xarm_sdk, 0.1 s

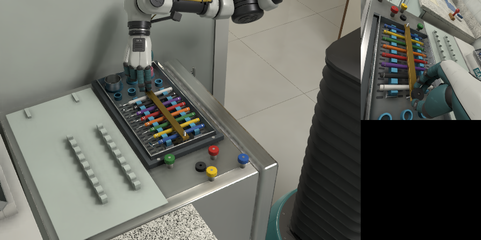R 505 -459 53, 1 2 -100, 65 76 3, 17, tips 14 30 125, 24 62 126, 7 63 125, -10 40 62, -21 39 56. Base. Camera 1115 471 901, -46 -59 -67, -78 63 -1
arm.set_servo_cartesian([505.2, -459.1, 52.7, 178.5, -0.2, 139.2])
arm.set_gripper_position(154)
arm.move_thumb(14.4, 29.9, 124.7)
arm.move_index(24.0, 61.6, 125.8)
arm.move_middle(6.7, 63.1, 125.2)
arm.move_ring(-9.6, 40.4, 61.9)
arm.move_little(-20.5, 39.2, 56.2)
base.move(0.0, 0.0, 0.0)

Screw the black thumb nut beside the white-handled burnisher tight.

arm.set_servo_cartesian([505.6, -458.4, 52.8, 178.2, 0.1, 117.1])
arm.set_gripper_position(21)
arm.move_thumb(17.5, 47.7, 119.8)
arm.move_index(22.2, 52.0, 123.0)
arm.move_middle(5.9, 54.8, 121.7)
arm.move_ring(-9.6, 40.4, 58.9)
arm.move_little(-20.0, 39.1, 54.3)
